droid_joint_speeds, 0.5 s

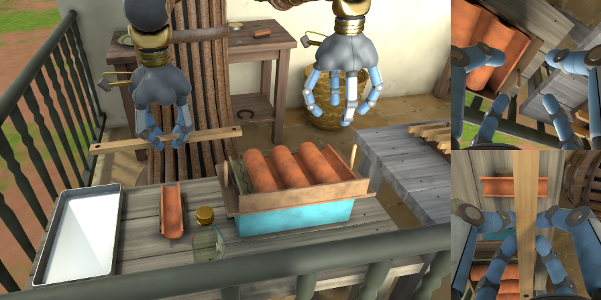R joints -87 32 96 96 -31 -90 -146, 561 -71 218, 4 0 -100, -70 71 -3, 35, tips 0 -28 178, 27 2 177, 2 27 178, -26 -2 177. L joints 15 2 -5 104 -2 -101 -24, 564 343 247, 7 5 -100, -97 22 -6, 81, tips 0 50 179, 50 0 179, 0 -50 179, -50 0 179. Torso joints 625. Camera 1202 -33 655, -79 12 -60, 17 99 -3

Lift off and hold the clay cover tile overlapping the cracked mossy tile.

[0.05, -0.23, 0.25, 0.00, 0.24, 0.03, -0.25, 0.89, 0.000, 0.000, 0.000, 0.000, 0.000, 0.000, 0.000, 0.000, 0.000, 0.000, 0.000, 0.000, -0.23, 0.08, -0.22, -0.24, 0.03, 0.18, -0.13, 0.59, 0.000, 0.000, 0.000, 0.000, 0.000, 0.000, 0.000, 0.000, 0.000, 0.000, 0.000, 0.000, -0.002]
